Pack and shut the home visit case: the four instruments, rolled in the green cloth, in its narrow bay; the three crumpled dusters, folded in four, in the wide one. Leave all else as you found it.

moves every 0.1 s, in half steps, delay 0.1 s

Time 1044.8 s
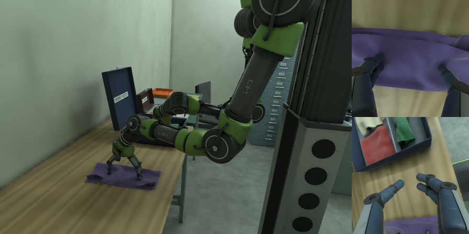C518 R485603501491590543590525465025t500478646i512521646m488520646e588568493 L452630450501600500401501516116t500568645i512434647m488436647e539565396

R488508475493494498500 L503476495t500502500i500497499m500495499
R488508475493494498500 L503474495502498499500
R488506476493496498500 L503478495
R490506482 L501482496
R494502489496498501500 Li500499500
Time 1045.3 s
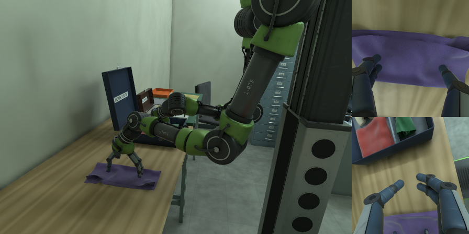C518 R482605496491592539592523467025t500478646i512521646m488520646e586568493 L453626449501600501401501515121t500570645i512432646m488431647e539565395

hold
hold
R502500499500500500500
L502498499
hold
R499500496498500501500t500491500i500508500m500509500 Lt500491500i500509500m500509500
